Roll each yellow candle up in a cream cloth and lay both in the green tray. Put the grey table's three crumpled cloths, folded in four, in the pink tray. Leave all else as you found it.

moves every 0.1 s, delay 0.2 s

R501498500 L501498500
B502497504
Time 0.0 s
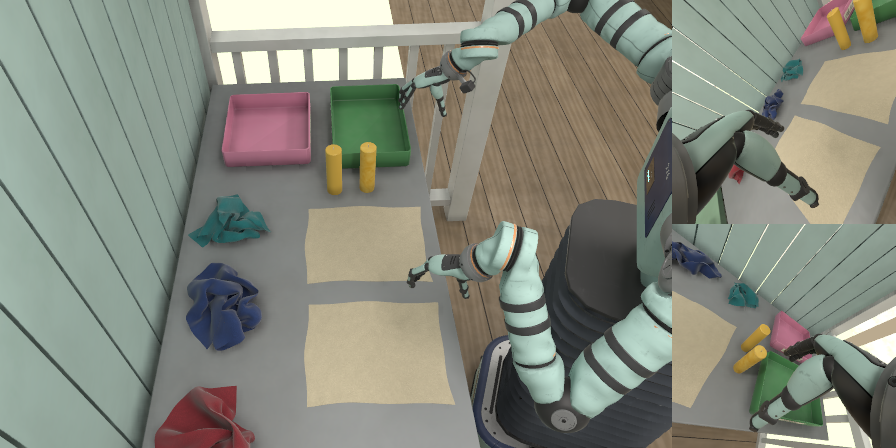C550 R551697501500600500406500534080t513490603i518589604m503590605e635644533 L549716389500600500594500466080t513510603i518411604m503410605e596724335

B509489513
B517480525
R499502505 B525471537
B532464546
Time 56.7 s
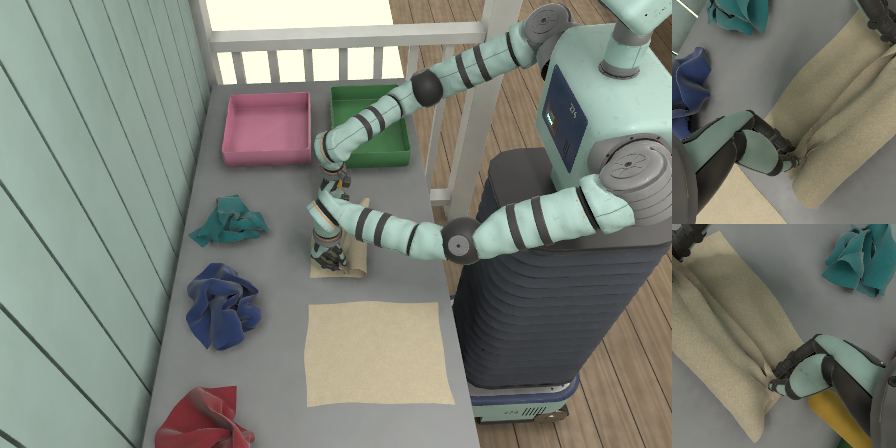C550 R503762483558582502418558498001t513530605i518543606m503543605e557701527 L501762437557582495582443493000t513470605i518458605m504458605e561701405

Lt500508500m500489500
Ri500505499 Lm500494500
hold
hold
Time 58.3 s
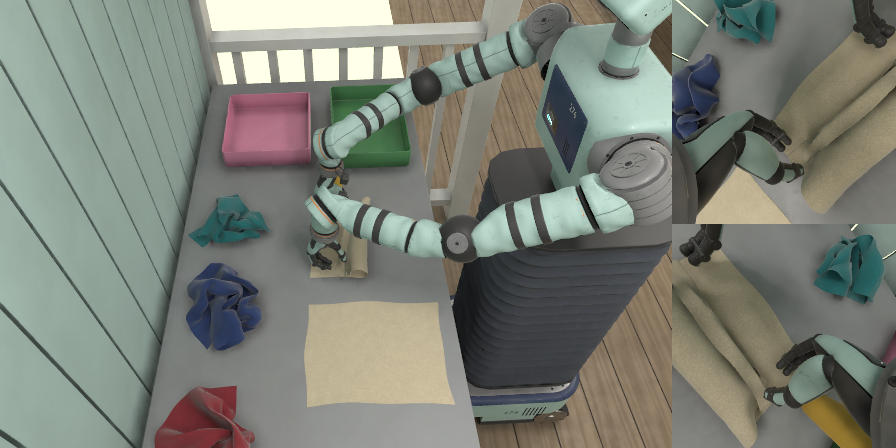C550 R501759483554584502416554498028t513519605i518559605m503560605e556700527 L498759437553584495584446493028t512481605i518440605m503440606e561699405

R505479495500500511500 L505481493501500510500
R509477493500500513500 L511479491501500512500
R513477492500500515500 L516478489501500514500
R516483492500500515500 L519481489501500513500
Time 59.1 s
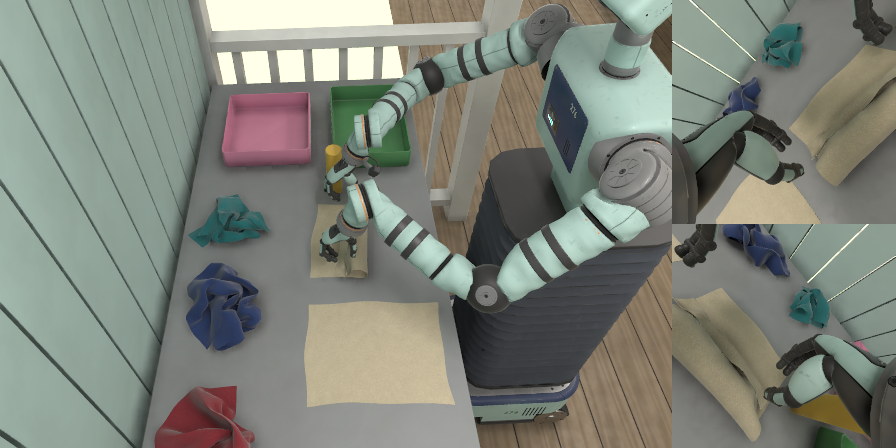C550 R507746477519598501402519498028t513519605i518559605m503560605e562703541 L506745430523597498597477491028t512481605i518440605m503440606e576715382

R524498489500501515500 L533497487501504507500
R526498489500502515500 L537497486501503507500
R527498489500502515500e513515497 L540497485501503506500
R529499488501501515500e513516494 L543498484501504506500
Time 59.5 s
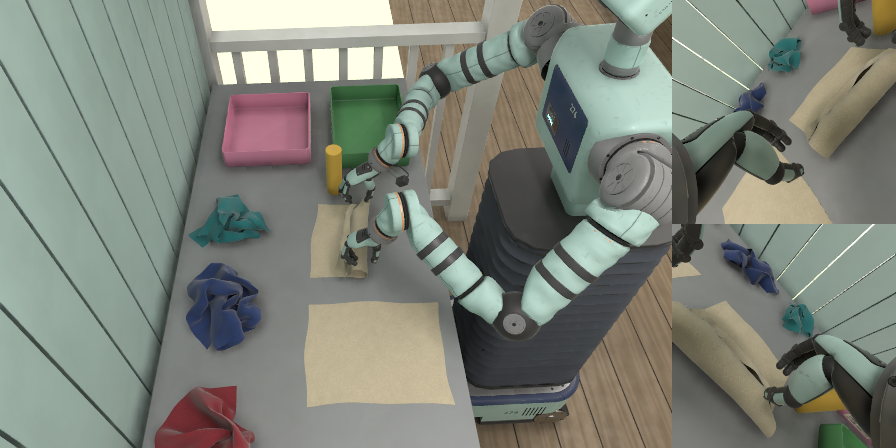C550 R515745472495600501400495500028t513519605i518559605m503560605e568710542 L519743425510599499598490485028t512481605i518440605m503440606e590722371

R530500487501501515500e515518491 L546499483501504507500
R532500486500501515500e518520489 L549499482501503507500
R533499487500501514500e518519488 L550499482501503506500
R528499490500501512500e515515489 L542500485501503505500
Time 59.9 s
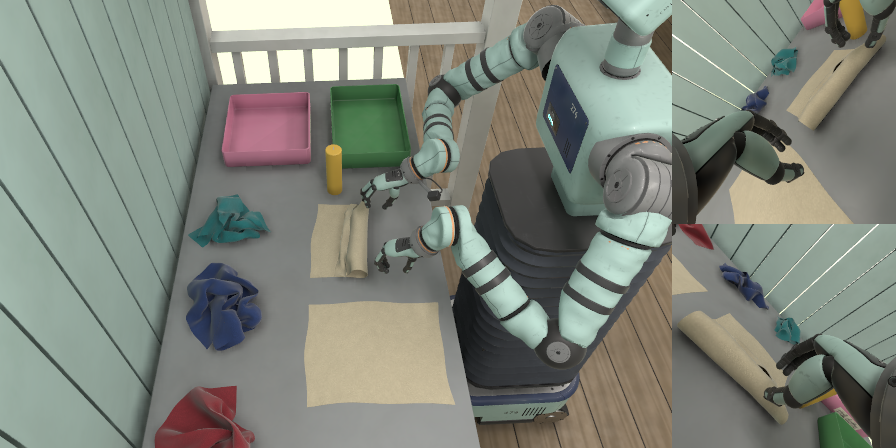C550 R527744467471596501404471502028t513519605i518560605m503560605e575718539 L538743418499600501598502480028t512481605i518440605m503440606e611724359

R520500493500501509500e511511491 L531500489501502503500
R510500496 L517499495500501501500
hold
hold
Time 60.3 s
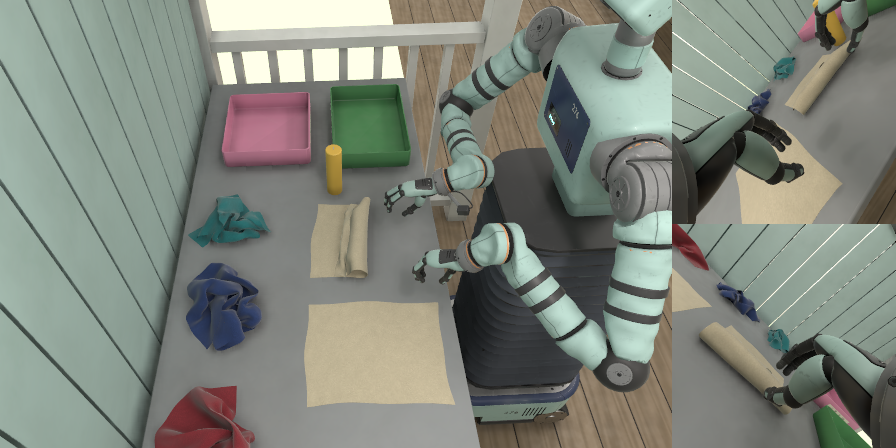C550 R538744463457590501410456504028t513519605i518560605m503560605e580723536 L554743412491600502597509476028t512481605i518440605m503440606e626721351

hold
hold
L502499500
R502499501
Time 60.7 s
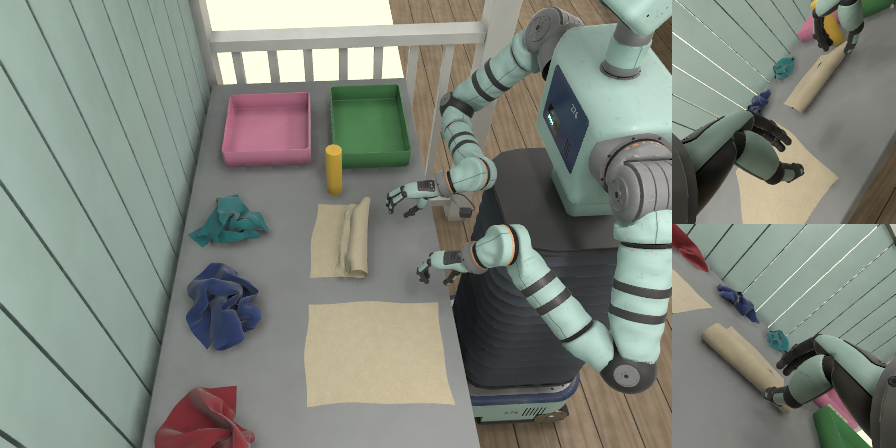C550 R538744462457590502410457504028t513519605i518560605m503560605e580723535 L554743412492600502597508476028t512481605i518440605m503440606e626721351

R502499502
hold
hold
hold
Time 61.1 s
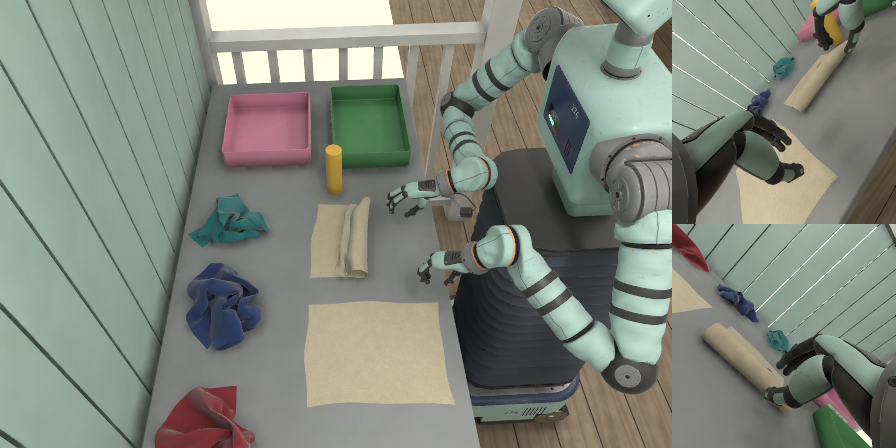C550 R538744463457590502410457504028t513519605i518560605m503560605e580724536 L554743412492600502597508476028t512481605i518440605m503440606e627721351

Rt504502500i500504500
Rt523512498i501519500m500511503
Rt540529488i502538494m500530502
Rt539545474i504551479m500556489
Rt518552464m500553480
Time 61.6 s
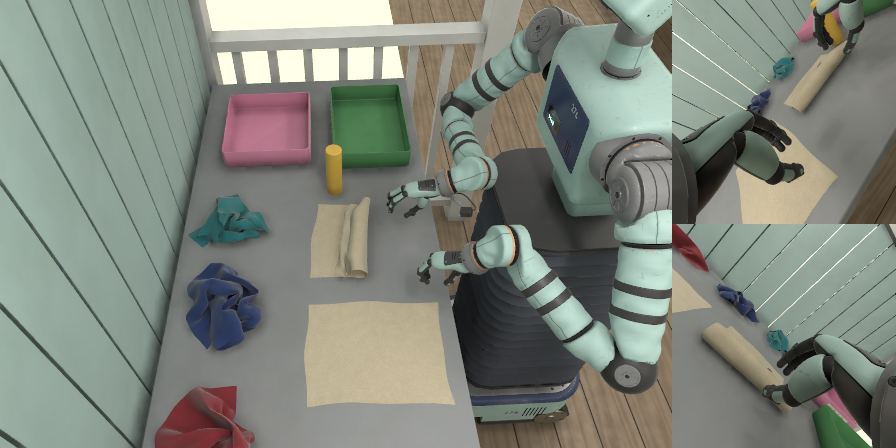C550 R538744463457590502410457504032t527525605i518572606m503567607e580724536 L554743412492600502597508476028t512481605i518440605m503440606e627721351

Rt495543468m501535480
Rt487524482i501508493
Rt492509493i501505495m500506494
Rt494504498m500503497
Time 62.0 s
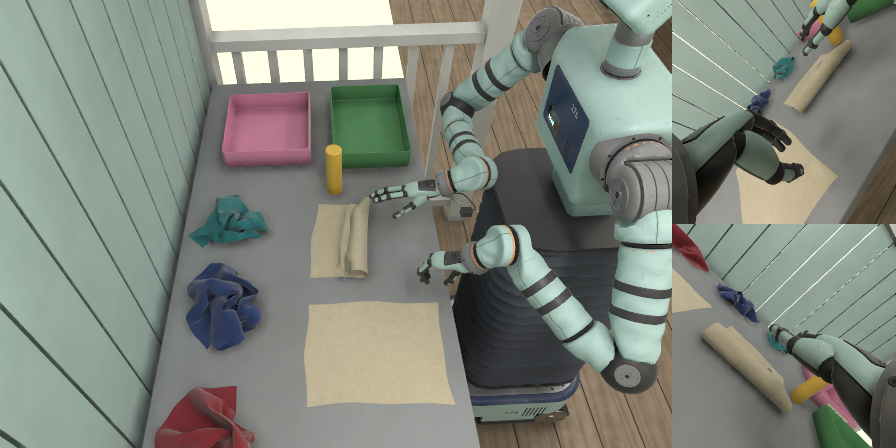C550 R538744463457590502410457504030t559576569i522615587m503623592e580724536 L554743412492600502597508476028t512481605i518440605m503440606e627721351

hold
hold
hold
hold
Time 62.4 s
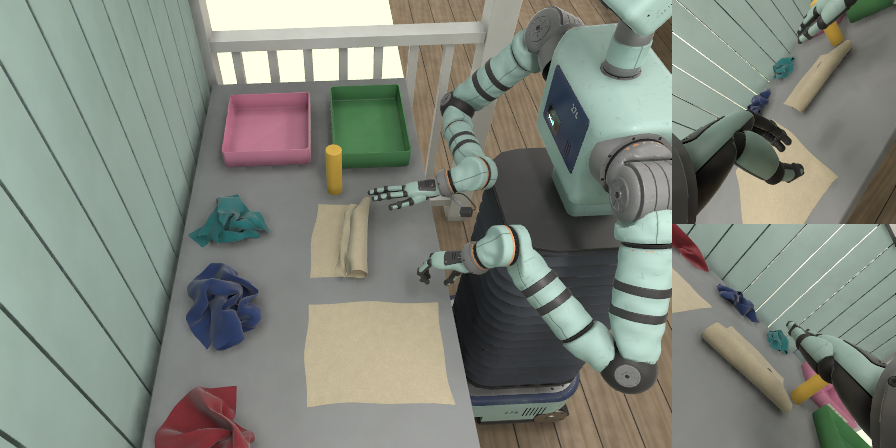C550 R538744463457590502410457504025t548587563i523620582m504629586e580724536 L554743412492600502597508476028t512481605i518440605m503440606e627721351

hold
R497507500500500501500
R493517500
R490525500500501501500e494495499
R488530499500501502500e493495496
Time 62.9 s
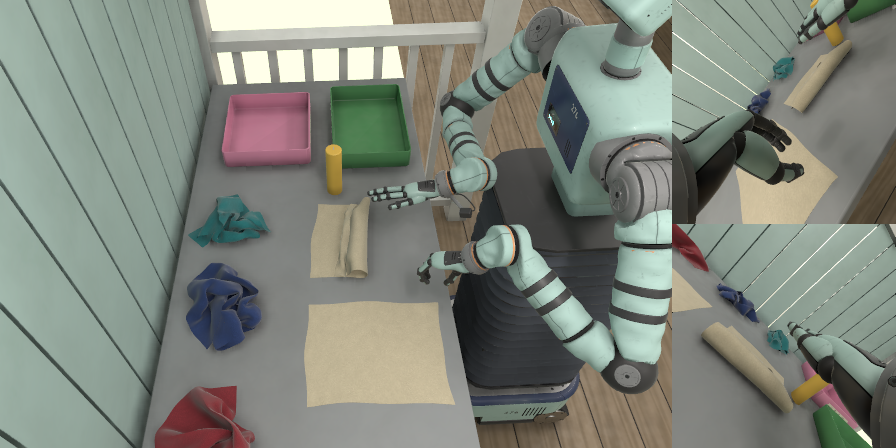C550 R537747463456590502410456504025t547587563i523620582m504629585e580723536 L554743412492600502597508476028t512481605i518440605m503440606e627721351

R489529499500500502500e495497495
R491526500500500502500e496499495
R493522500e497500495
R496518500500500501500e499501495
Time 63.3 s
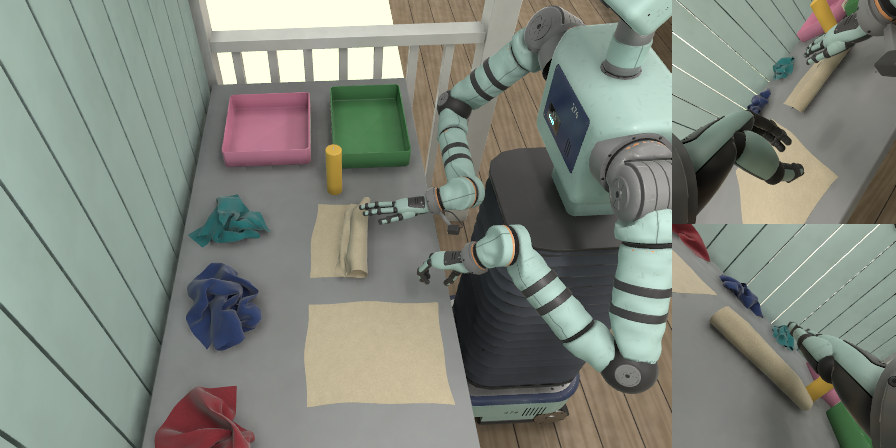C550 R531760462454589503412454504025t547587563i523620582m504629585e577722534 L554743412492600502597508476028t512481605i518440605m503440606e627721351

R499513500e500501496
R501509501e501500497
R501507501e501500498
R501506501e500501498
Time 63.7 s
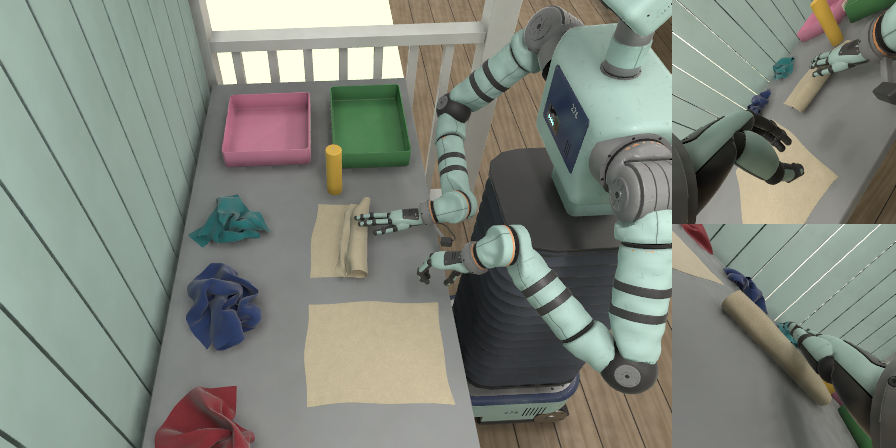C550 R530768462452588503412452504025t547587563i523620582m504629585e577722532 L554743412492600502597508476028t512481605i518440605m503440606e627721351

R501503501
hold
hold
hold
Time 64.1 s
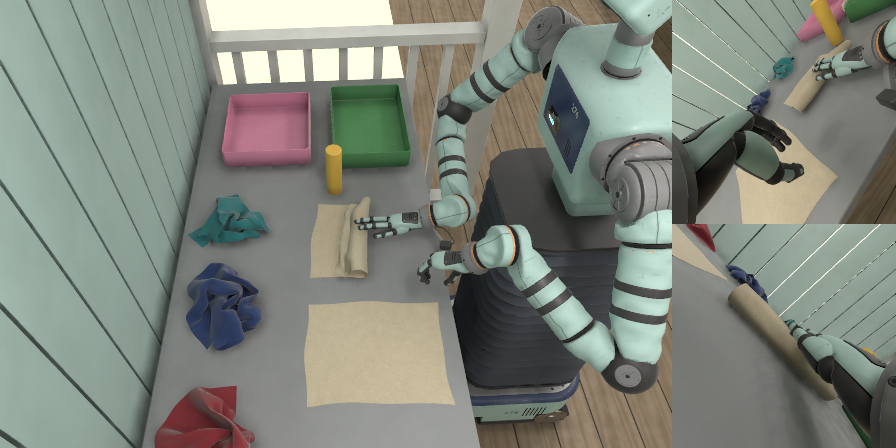C550 R530771462452588503412452504025t547587563i523620582m504629585e577722531 L554743412492600502597508476028t512481605i518440605m503440606e627721351

R496499501
R492499501
R487499501
R483499502
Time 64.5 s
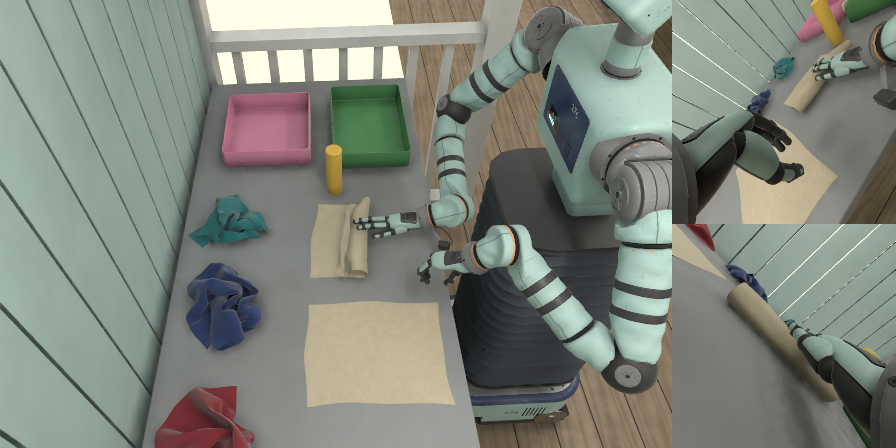C550 R528771462452588503412452504025t547587563i523620582m504629585e577722531 L554743412492600502597508476028t512481605i518440605m503440606e627721351

R482500502
R482500502e489491496
R482498501e489491496
R482496502e490492497
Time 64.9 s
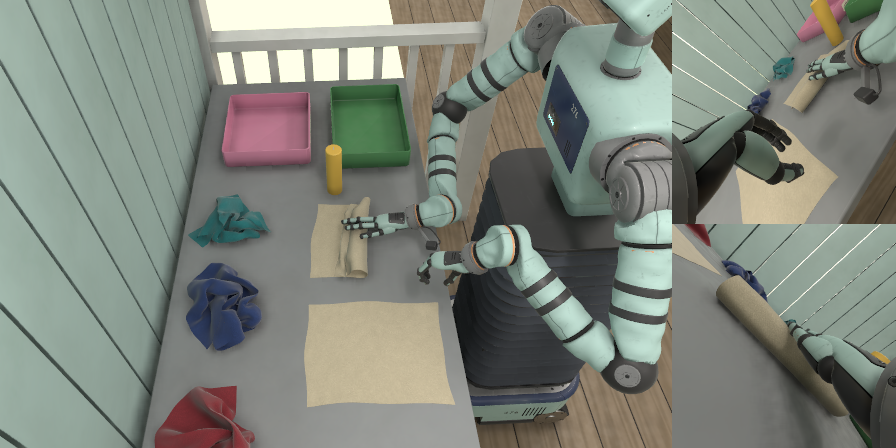C550 R519772463452588503412452505024t547587562i523620582m504629586e573719530 L554743412492600502597508476028t512481605i518440605m503440606e627721351

R482496502e491492497
R482496502e491492496
R483496502e491492496
R482496502e491493495
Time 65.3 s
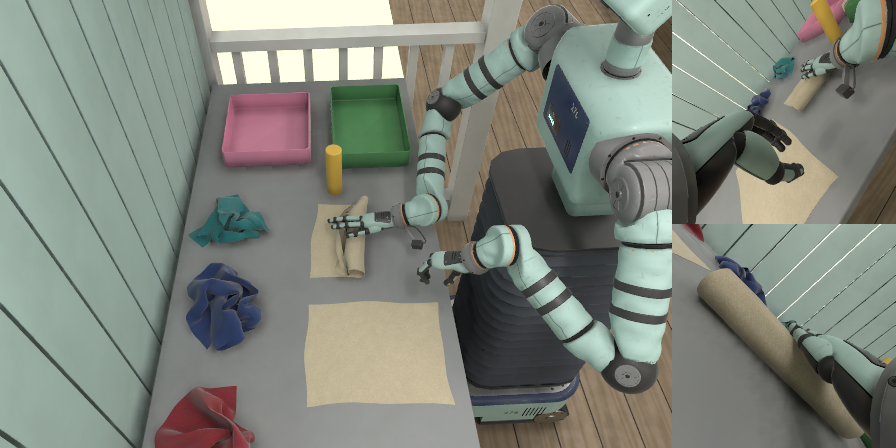C550 R512771463452588503412452505025t547587563i523620582m504629586e569716529 L554743412492600502597508476028t512481605i518440605m503440606e627721351

R482497502e492493494
R483497501e493493494
R486497501e494494495
R491498502e496496497
